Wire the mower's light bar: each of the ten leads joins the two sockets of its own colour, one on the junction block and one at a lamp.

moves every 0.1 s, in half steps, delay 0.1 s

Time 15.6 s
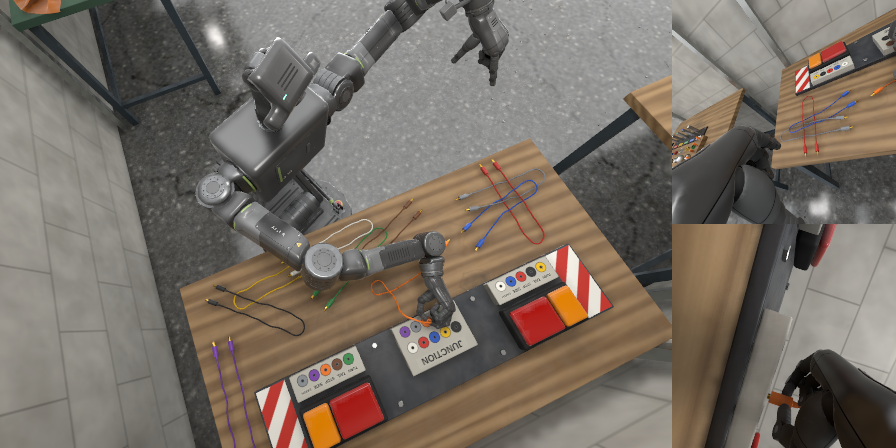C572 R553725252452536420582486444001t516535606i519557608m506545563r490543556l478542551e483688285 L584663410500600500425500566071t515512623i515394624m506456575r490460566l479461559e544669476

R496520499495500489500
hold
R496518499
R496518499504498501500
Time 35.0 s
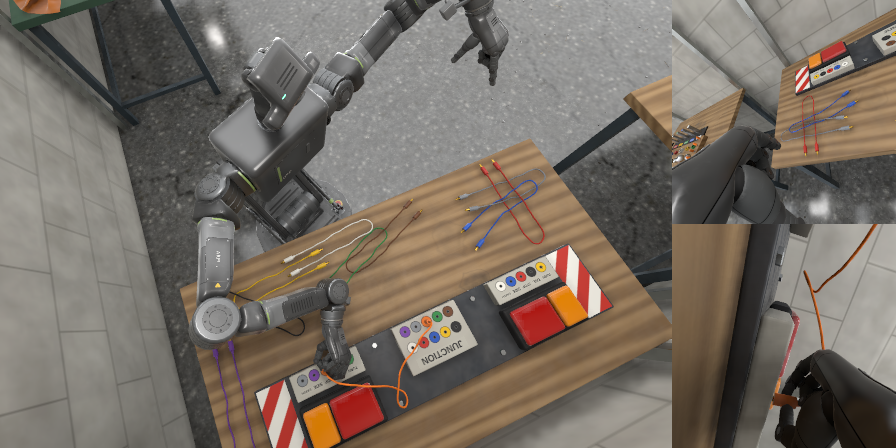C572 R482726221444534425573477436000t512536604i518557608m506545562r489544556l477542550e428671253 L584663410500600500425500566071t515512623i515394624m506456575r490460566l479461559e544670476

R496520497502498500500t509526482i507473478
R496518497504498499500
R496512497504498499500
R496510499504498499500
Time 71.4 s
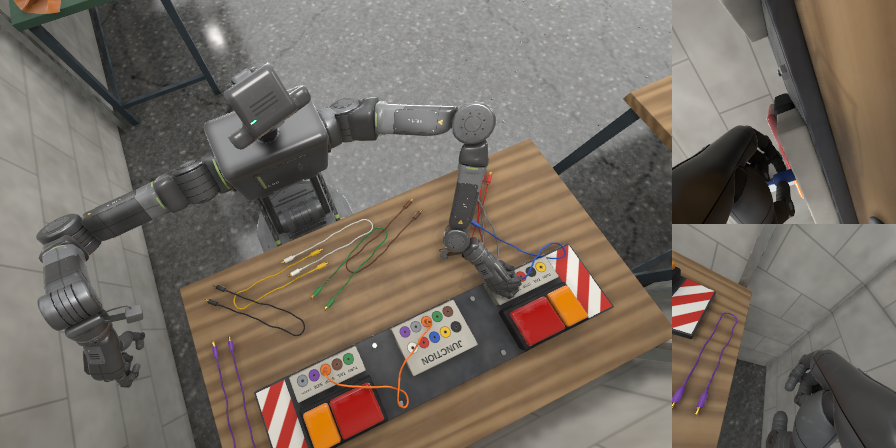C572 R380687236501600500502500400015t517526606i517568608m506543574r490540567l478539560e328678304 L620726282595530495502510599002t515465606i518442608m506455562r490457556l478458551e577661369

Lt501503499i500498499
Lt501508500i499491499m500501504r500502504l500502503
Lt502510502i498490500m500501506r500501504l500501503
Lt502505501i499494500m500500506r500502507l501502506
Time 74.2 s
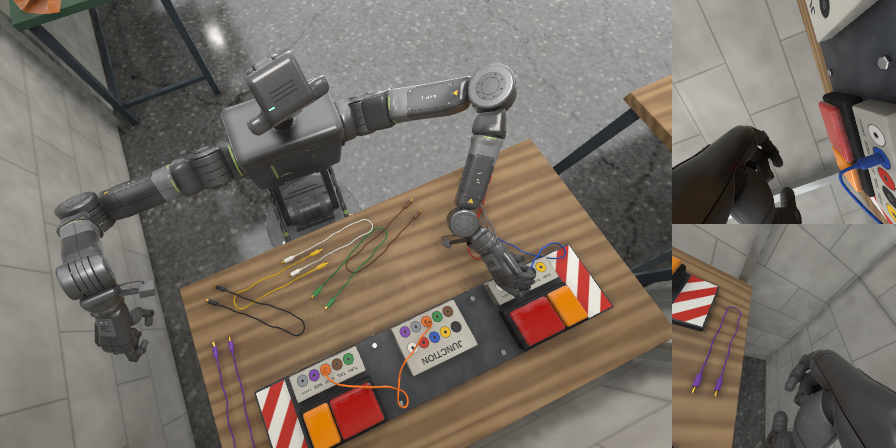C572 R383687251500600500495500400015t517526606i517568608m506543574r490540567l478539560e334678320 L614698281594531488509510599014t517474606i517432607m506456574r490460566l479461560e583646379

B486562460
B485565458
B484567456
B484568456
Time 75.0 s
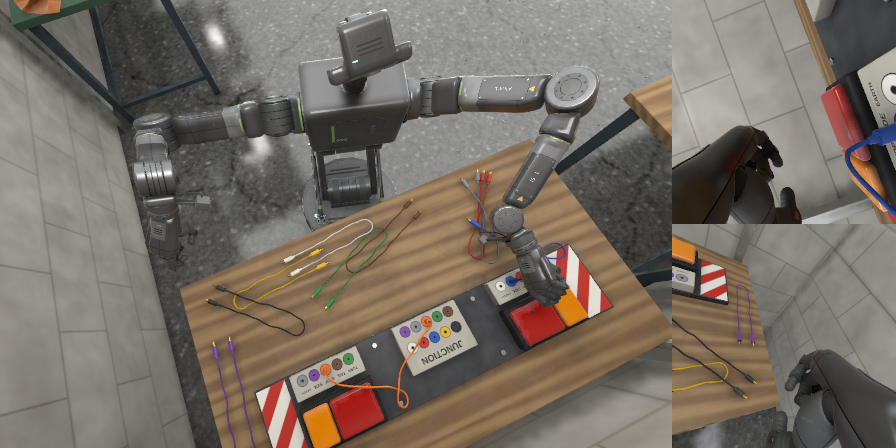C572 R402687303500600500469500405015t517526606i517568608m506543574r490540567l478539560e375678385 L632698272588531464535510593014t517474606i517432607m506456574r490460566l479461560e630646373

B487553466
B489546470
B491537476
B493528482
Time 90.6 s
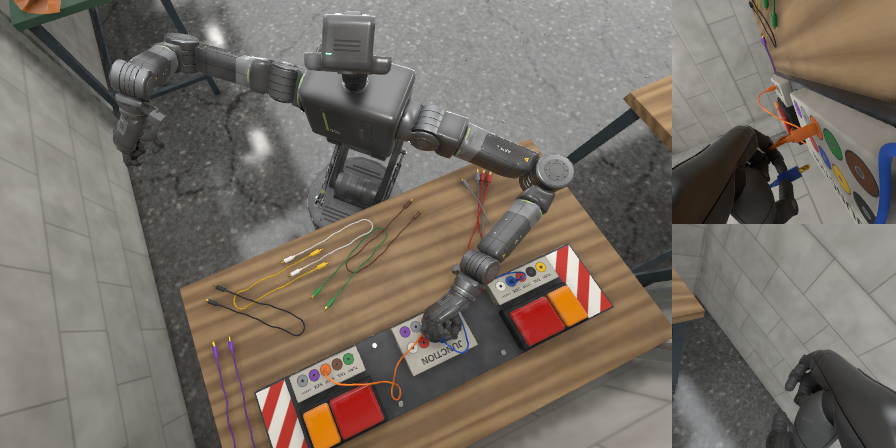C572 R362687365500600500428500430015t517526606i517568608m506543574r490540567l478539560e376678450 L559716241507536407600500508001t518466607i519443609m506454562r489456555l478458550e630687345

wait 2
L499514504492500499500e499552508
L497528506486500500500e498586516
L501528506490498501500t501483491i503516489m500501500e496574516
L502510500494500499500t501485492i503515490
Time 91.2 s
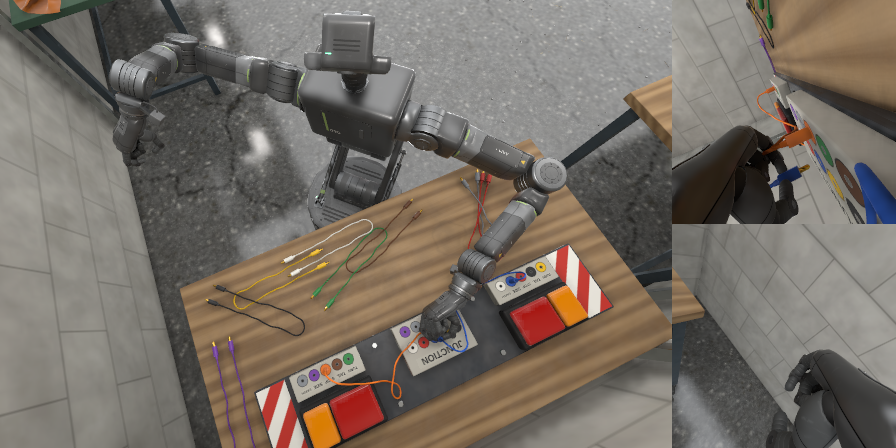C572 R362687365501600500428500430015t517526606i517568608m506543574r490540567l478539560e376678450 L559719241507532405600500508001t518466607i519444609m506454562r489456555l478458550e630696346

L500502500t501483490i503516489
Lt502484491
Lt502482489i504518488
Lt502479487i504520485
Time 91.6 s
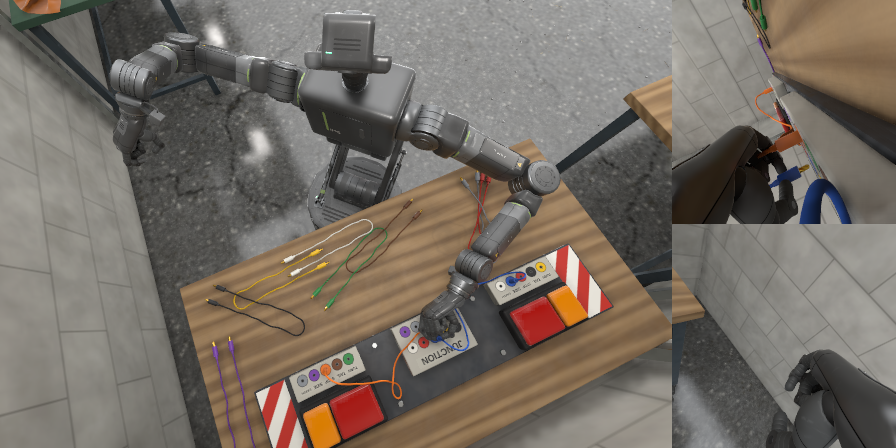C572 R362687365500600500428500430015t517526606i517568608m506543574r490540567l478539560e376678450 L559720241507529405600500508001t518466607i519443609m507455562r489456555l478458550e630700347

Lt503477485i505522483
Lt503474482i506524480
Lt503472480i506526478
L500500502
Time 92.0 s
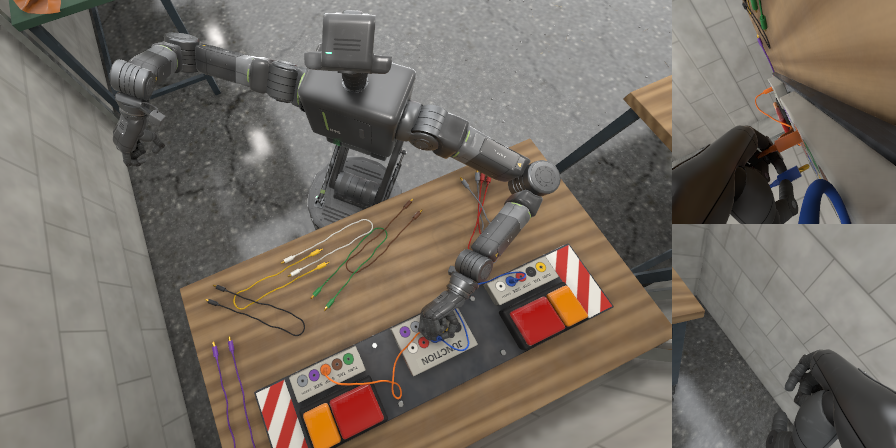C572 R362687365500600500428500430015t517526606i517568608m506543574r490540567l478539560e376678450 L559720241507529405600500508001t518465607i518443609m507455562r489456555l478458550e630700347

L500504502t503476483i506523482m500499499l500499500
L500508502t502480487i504521485m500499498r500499498l500499499
L500508500t502482489i504518488m500499499r500499499
L502508500500500500500t502479487i505521485
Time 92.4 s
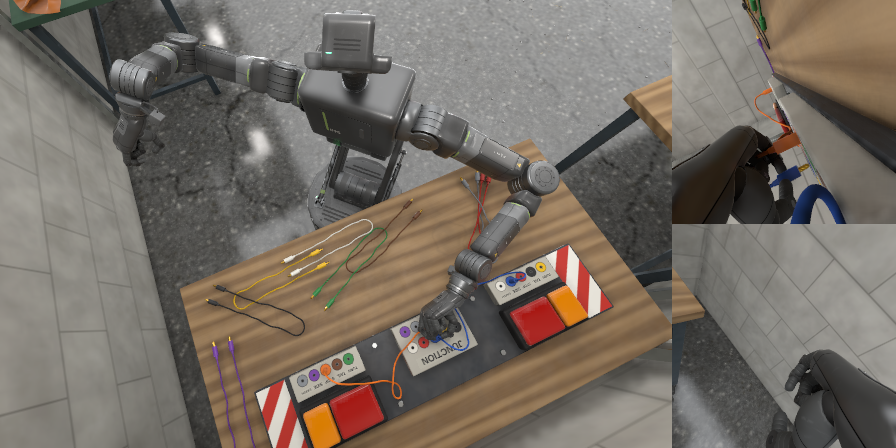C572 R362687365500600500428500430015t517526606i517568608m506543574r490540567l478539560e376678450 L559721242507529405600500508001t518465607i519443609m507454561r490456555l478457550e630701347

L502506502504500501500t503477484i505523482m500501501r500501501l500501501
L501506504506500501500t503474482i506525480
L499506504506500499500t504472479i507527477
Lt504471477i507528475
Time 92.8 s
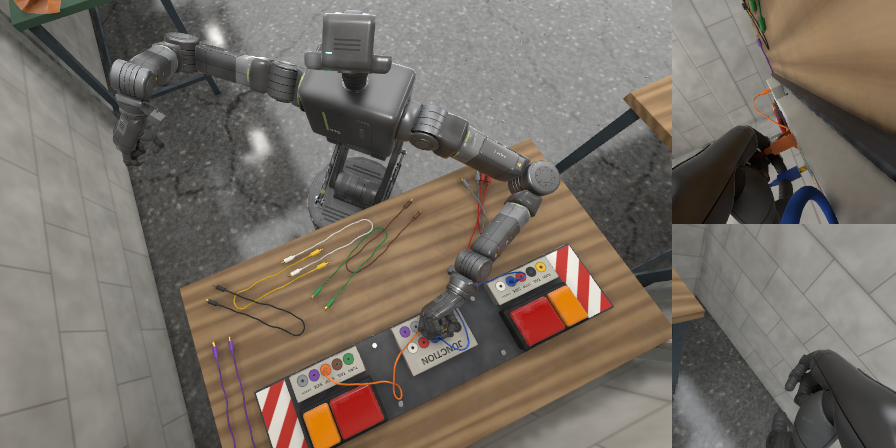C572 R362687365500600500428500430015t517526606i517568608m506543574r490540567l478539560e376678450 L559722242508532405600500508001t518465607i518443609m507455562r490457555l477458550e630699347

Ll501500500
hold
hold
hold
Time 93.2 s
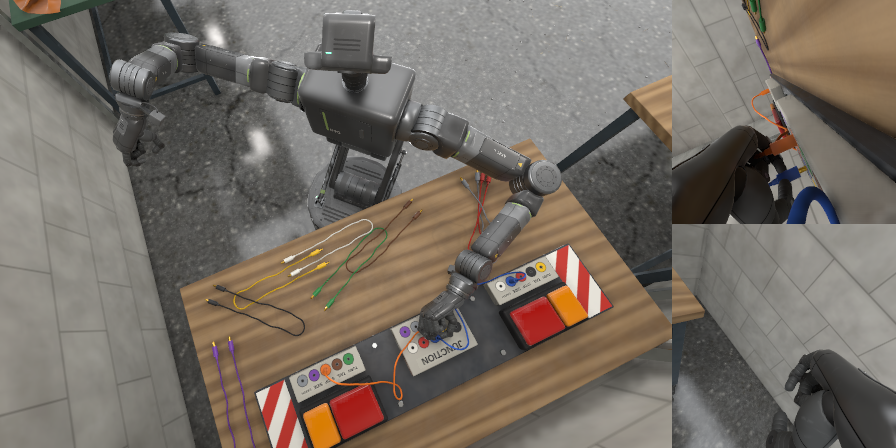C572 R362687365500600500428500430015t517526606i517568608m506543574r490540567l478539560e376678450 L559722242508533406600500508000t517464607i518443609m507455562r490457556l478458550e630698347

hold
hold
L500506502499500504500
L500510502499500506500
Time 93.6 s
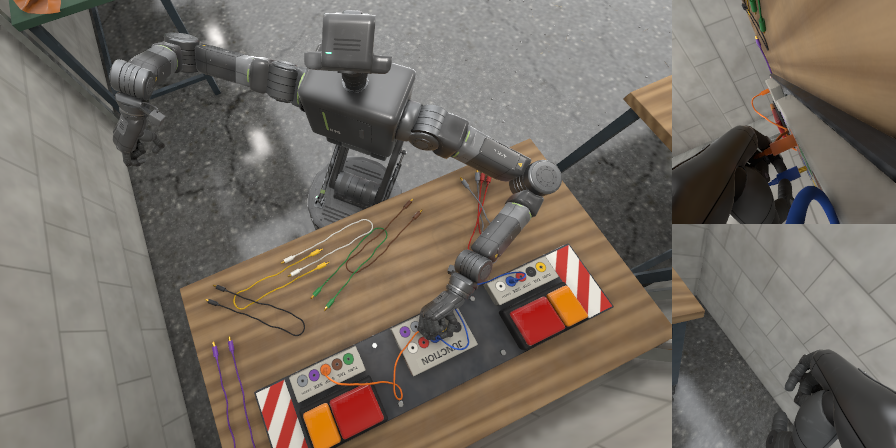C572 R362687365500600500428500430015t517526606i517568608m506543574r490540567l478539560e376678450 L559722242508533406600500508000t517464607i518443609m507455562r490457556l478458550e630698347

L500512502501500506500
L499512504501500506500
hold
hold
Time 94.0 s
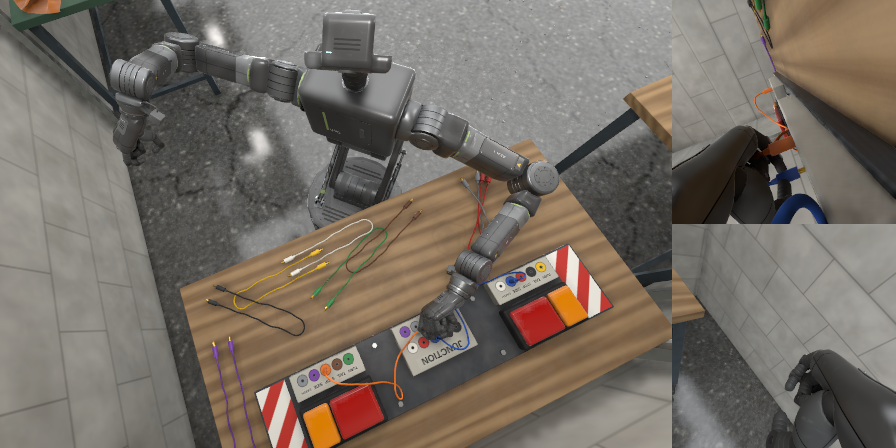C572 R362687365500600500428500430015t517526606i517568608m506543574r490540567l478539560e376678450 L559723242507533406599505509000t516464607i518442609m507455562r490457556l478458550e630701348

L498502502500502498500
L497500504499502494500
hold
hold
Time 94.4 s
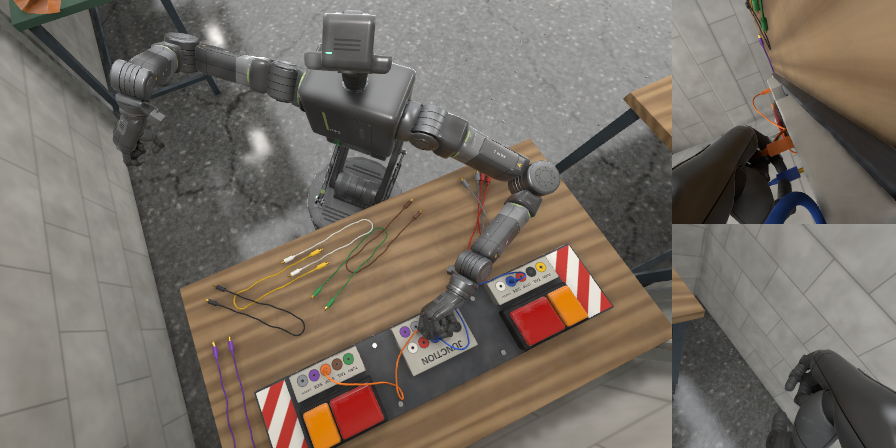C572 R362687365500600500428500430015t517526606i517568608m506543574r490540567l478539560e376678450 L559723242507533406600502508000t517464607i518443609m507455562r490457556l478458550e630700347

hold
Li507529475
Lt504479485i505522483m500501503r500501502l500501501
Lt502494495i502506494m500502507r500502506l501501503
Lt501506500i499493498m500500508r500501506l501502507
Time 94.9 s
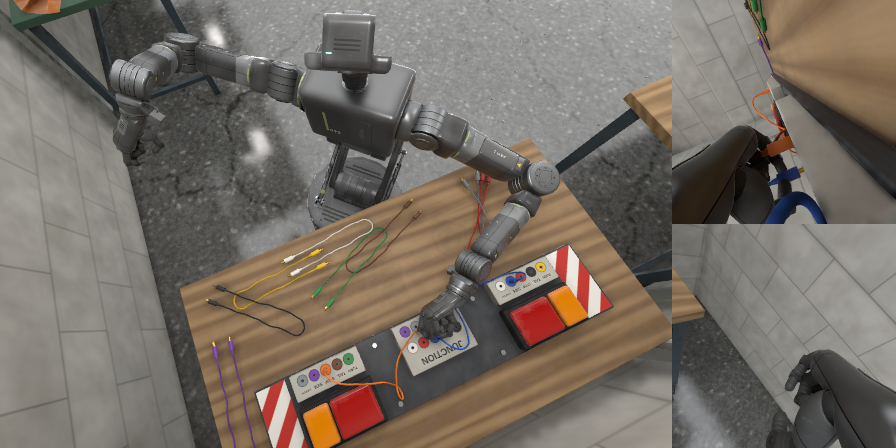C572 R362687365500600500428500430015t517526606i517568608m506543574r490540567l478539560e376678450 L559723242507533406600502508000t517464607i518443609m507455563r490457556l478459551e630700347

Lt501508501i499491498m500500509r500501508l501501505
Lt500509502i498491499m499500508r500501505
L500498500t500504500i499496500m499500506l500500502
Lt500500499m500500502
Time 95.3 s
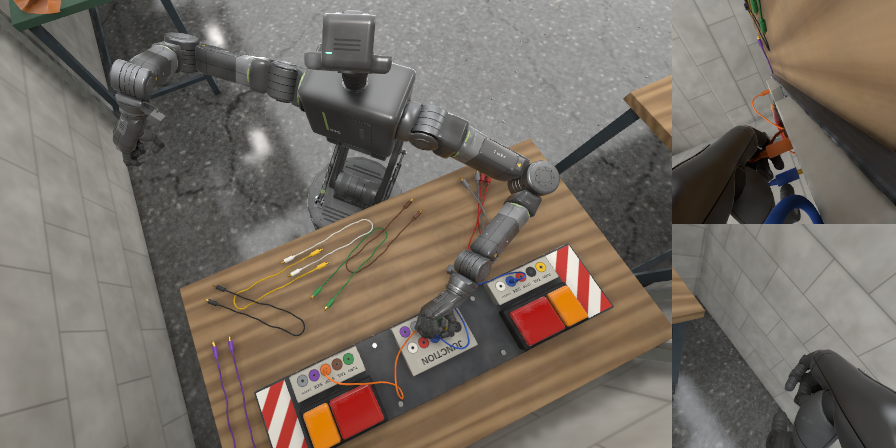C572 R362687365500600500428500430015t517526606i517568608m506543574r490540567l478539560e376678450 L559724242507533406600502508012t518473608i517434607m506456575r490460565l479460557e630700348

Li500501501m500500499r500500501l500500502
L500498498502500498500m500500498
L501498496506500499500
L501496494508500499500l501501501
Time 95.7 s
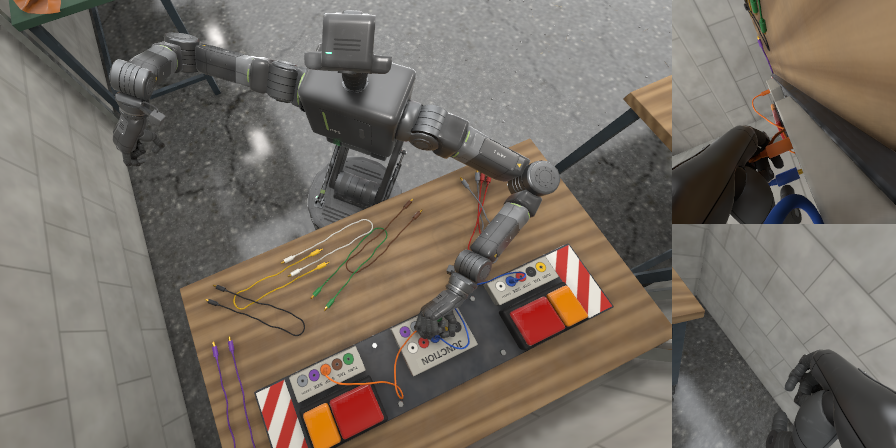C572 R362687365500600500428500430015t517526606i517568608m506543574r490540567l478539560e376678450 L559723242507534406600501508011t518472606i517434608m506456575r490460566l478460559e630698346

L501498496506500497500
L500498498
hold
hold
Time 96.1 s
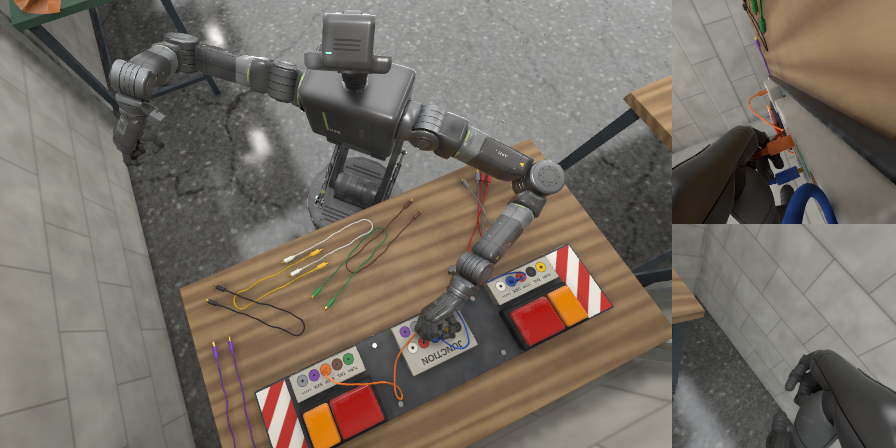C572 R362687365500600500428500430015t517526606i517568608m506543574r490540567l478539560e376678450 L559723241508537407600500508011t518471606i517434608m506456574r490460566l479461560e630695345

hold
L500498500t500495500i501505500
hold
Li501505500
Li500505500
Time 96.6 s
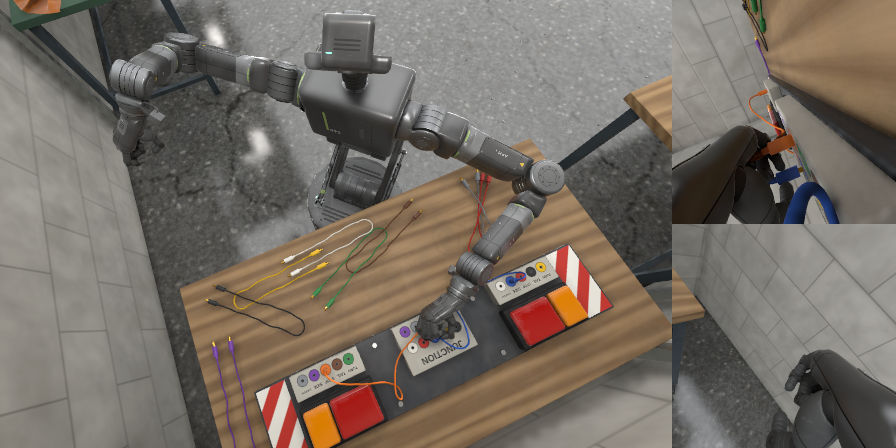C572 R362687365500600500428500430015t517526606i517568608m506543574r490540567l478539560e376678450 L559723241508537407600500508005t518467607i518439608m506456574r490460566l479461560e630695345

Li500505500
Lt500504500i500503500
Lt501491495i502511494m500500498r500500498l500499499
Lt503478487i505520485m500500497r500500497l500500497
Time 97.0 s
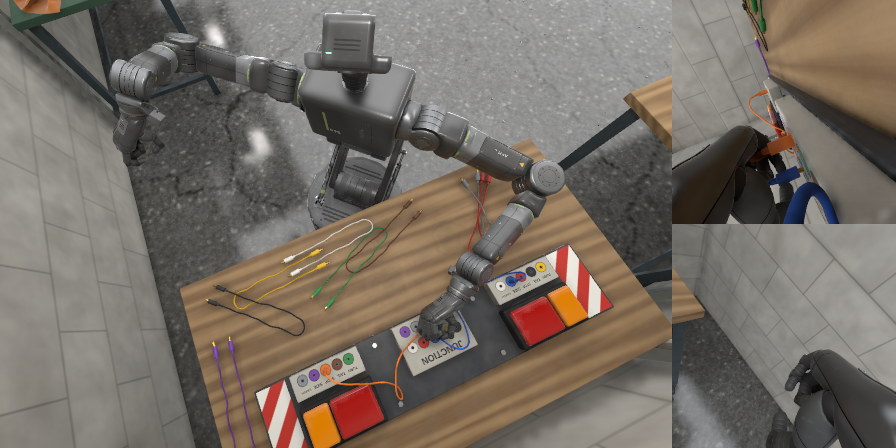C572 R362687365500600500428500430015t517526606i517568608m506543574r490540567l478539560e376678450 L559723241508537407600500508004t518469607i518442609m506456574r490460566l479461560e629695345

Lt504471481i506525479m500500497
Lm500500497r500500497l501500497
Li506525481m500500497r500500497
Lt504474482m500500497l501499498
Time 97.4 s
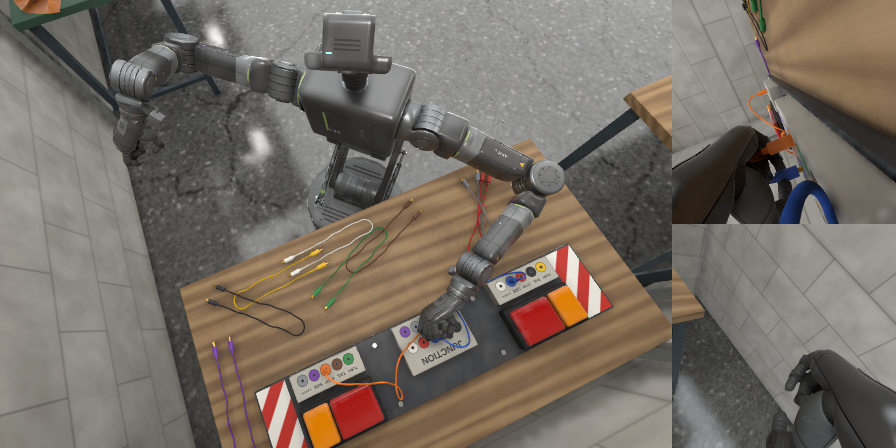C572 R362687365500600500428500430015t517526606i517568608m506543574r490540567l478539560e376678450 L559723241508537407600500508000t518465605i519443607m506456570r490460563l479461556e629695345

Lt504474481i506526480m500500497r500500497l500500498
hold
Lt504474481m500500497r500499497l500500498
L500500500502500502500
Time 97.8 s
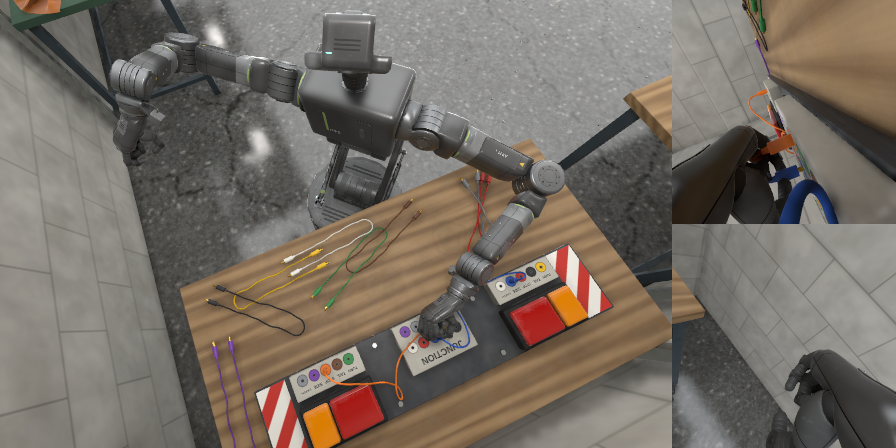C572 R362687365500600500428500430015t517526606i517568608m506543574r490540567l478539560e376678450 L559723241508537407600500508000t518464605i519443608m506456566r490460559l479461554e630695345

L500504500501500506500m500500497r500499498l500499498
L502510500500500512500
L502516500502500514500t504474481i506527479m500499498r500499498l500499499
L502522498502500516500
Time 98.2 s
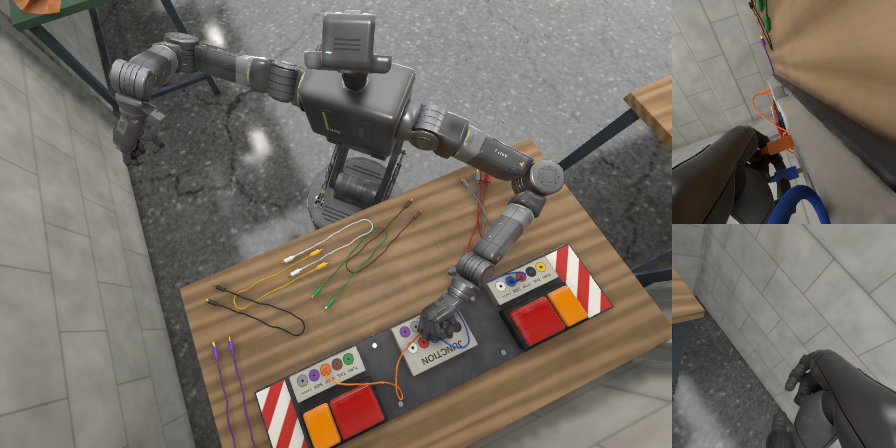C572 R362687365500600500428500430015t517526606i517568608m506543574r490540567l478539560e376678450 L559724241505538407600505508000t516464605i519442608m506456564r490459557l478460552e630696345

L502526498502500514500
L504530499504500515500r499499499l500499499
L504530499
hold
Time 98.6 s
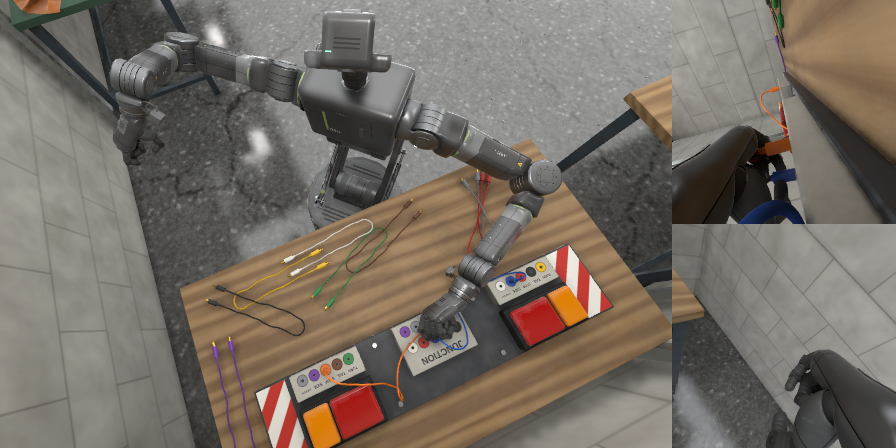C572 R362687366501600500428500430015t517526606i517568608m506543574r490540567l478539560e376678450 L559725241501538408598517507000t512463605i519442608m506455563r490458556l478458551e630698346

L504528499504500499500
L504528499506500499500
L504526499508500499500
L504524501508500497500
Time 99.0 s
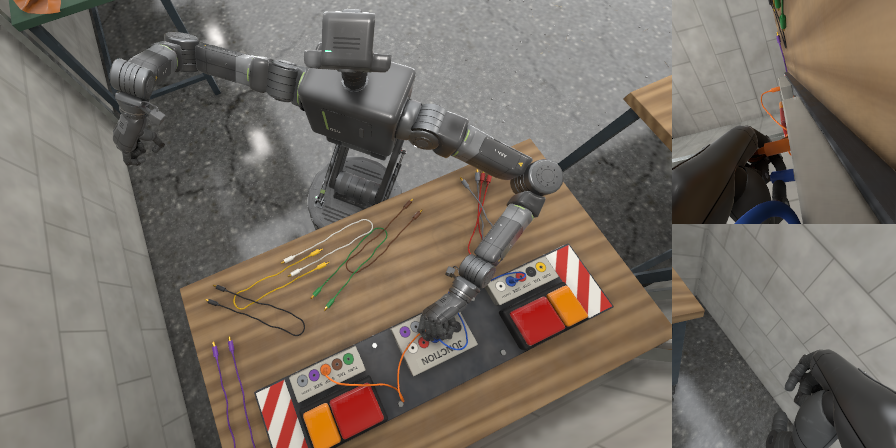C572 R362687366501600500428500430015t517526606i517568608m506543574r490540567l478539560e376678450 L559725241500540408598517508000t511462604i519442608m506455563r490458556l478458551e630697346

L504518501504500488500
L502510500498498482500
L502502500495498477500
L502498502493500477500
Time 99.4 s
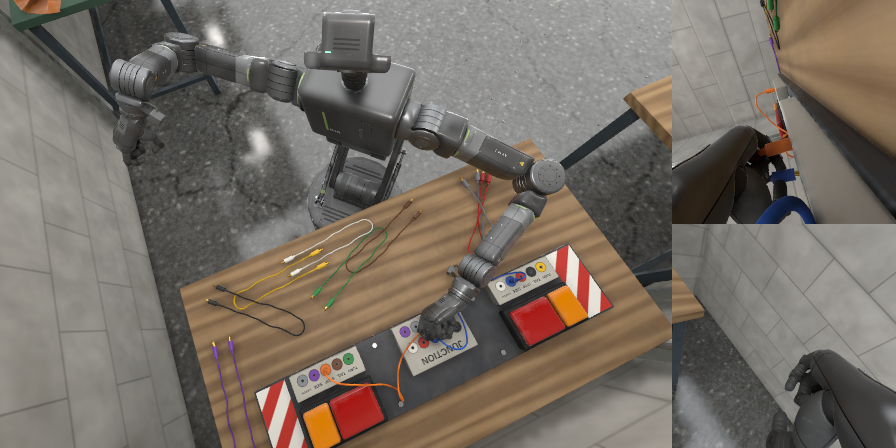C572 R362687365501600500428500430015t517526606i517568608m506543574r490540567l478539560e376678450 L559725241504540409599509508000t513463605i519442608m506455563r490458556l478458551e630694345

L502498500494500483500
hold
L502508500500500502500
L502514500501500508500
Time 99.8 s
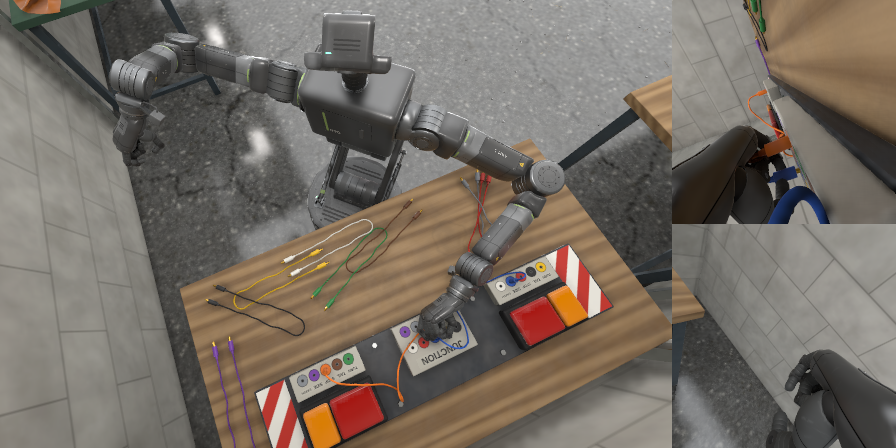C572 R362687365500600500428500430015t517526606i517568608m506543574r490540567l478539560e376678450 L559724241507537408600501508000t515463605i519442608m506455563r490458556l478458551e629695345

L502514500501500508500
L502514500
hold
hold
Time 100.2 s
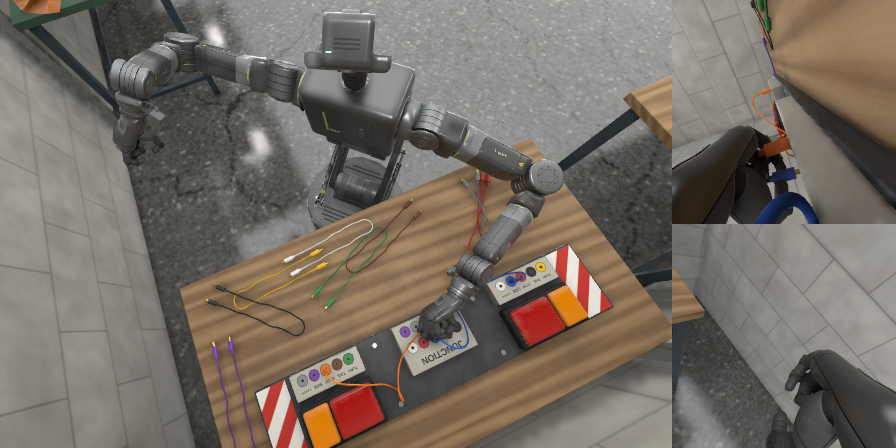C572 R362687365500600500428500430015t517526606i517568608m506543574r490540567l478539560e376678450 L559725241505538407600506508000t514463605i519442608m506455563r490458556l478458551e630696346

Lt507477484i506526481m500500501r500500501l500500501
Lt506488493i503514491m500501505r500500503l500500503
Lt504503500i500499498m500499507r500502508l501502506
Lt504508503i499492500m500501509r500501505l501502507
Lt504509504i499492500m500500508
